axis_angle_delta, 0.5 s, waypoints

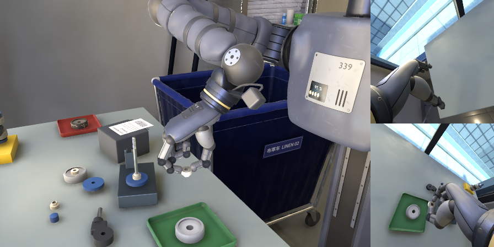R 495 -16 145, 0 -1 -100, 94 -34 0, 6, tips 17 32 106, 18 61 108, 6 45 64, -10 42 58, -22 41 52. L 466 363 229, 0 0 -100, -100 0 0, 96, tips 15 12 123, 21 -106 124, 4 -106 125, -13 -107 122, -28 -104 102. Base. Camera 764 430 465, -48 -79 -39, -85 52 -1

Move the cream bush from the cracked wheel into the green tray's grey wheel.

right position: -0.1 0.9 -8.9; rotation: -0.03 -0.52 0.85 0.4; gripper: 0.0; thumb: 0.0 0.3 -0.1; index: 0.0 -0.4 -0.3; middle: 0.0 0.0 0.0; ring: 0.0 0.1 0.0; little: 0.0 0.0 0.1
left position: 0.0 -0.1 0.0
base: 0.0 0.0 0.0
